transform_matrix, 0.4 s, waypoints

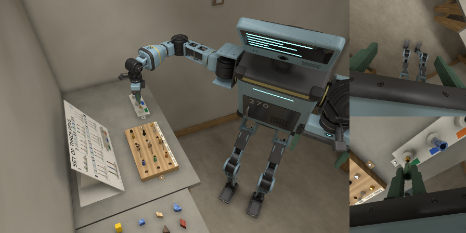R 260 -673 117, 0 0 -100, -85 -53 0, 15. L 484 193 412, 0 0 -100, 0 -100 0, 110. Base. Camera 1069 91 988, -61 -40 -68, -53 85 -2
right matrix: 0.533 -0.846 0.000 0.260 -0.846 -0.533 0.002 -0.673 -0.001 -0.001 -1.000 0.117; gripper: 0.015
left matrix: 1.000 0.001 -0.001 0.484 0.001 -1.000 -0.003 0.193 -0.001 0.003 -1.000 0.412; gripper: 0.110
base: 0.000 0.000 0.000

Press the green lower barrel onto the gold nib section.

right matrix: 0.532 -0.847 0.000 0.261 -0.847 -0.532 0.001 -0.673 -0.001 -0.001 -1.000 0.103; gripper: 0.000
